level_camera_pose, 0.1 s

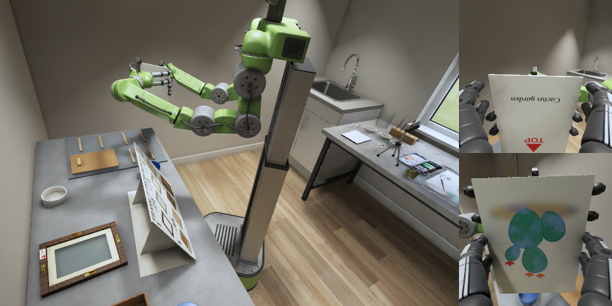R -295 454 1154, -13 0 -99, -99 0 13, 126, tips 18 -81 142, 18 80 143, -18 80 143, -18 -81 142. L -296 385 1148, 14 1 99, 99 0 -14, 126, tips 19 86 138, 18 -86 138, -18 -85 139, -18 86 138. Base. Camera 845, 8 55 83, 99 -15 0
R426613539487500401401500513126t500500500i500500500m500500500r500500500 L426596537514501599599500486126t500500500i500500500m500500500r500500500 B500500500

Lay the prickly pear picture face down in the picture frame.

Rt500528508i500457509m500456509r500541509 L427596539514501599599500486126t499500500i500501501m500501501r500499501
